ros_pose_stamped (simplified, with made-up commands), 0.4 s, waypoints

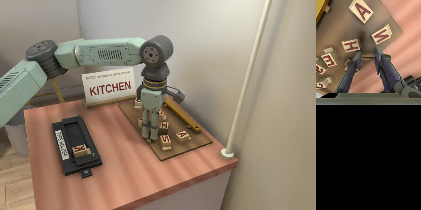R 718 -24 39, 0 0 -100, -71 -70 0, 33. Base. Camera 421 -553 495, 43 74 -52, 88 -48 6
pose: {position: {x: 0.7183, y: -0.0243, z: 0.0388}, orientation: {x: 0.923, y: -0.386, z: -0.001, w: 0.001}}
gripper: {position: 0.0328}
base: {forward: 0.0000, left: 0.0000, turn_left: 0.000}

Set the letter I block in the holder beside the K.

pose: {position: {x: 0.7030, y: -0.0224, z: 0.0788}, orientation: {x: 0.937, y: -0.349, z: -0.001, w: 0.001}}
gripper: {position: 0.0269}
base: {forward: -0.0002, left: -0.0001, turn_left: 0.000}
